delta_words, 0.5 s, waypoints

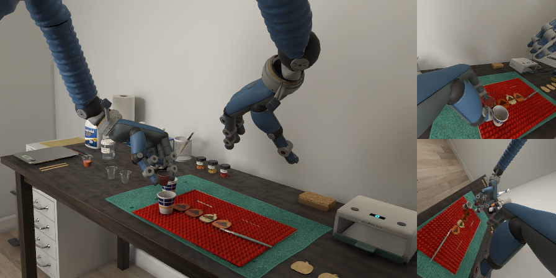R 145 259 970, 33 86 38, -75 -1 66, 154, tips 26 -17 196, 37 167 198, 7 168 200, -22 168 194. L -119 416 1157, 42 80 -43, -77 6 -64, 14, tips 27 -46 197, 29 -101 200, 11 -72 102, -18 -69 90. Camera 1288, 1 24 97, 100 -6 0

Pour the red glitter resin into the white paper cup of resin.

R right 0 tipaway 0t500500500i500500500m500500500r500500500 L right 5 down 1 near 14 tipaway 22 tipleft 9 close 14t501494499i501506499m500500500r500500500
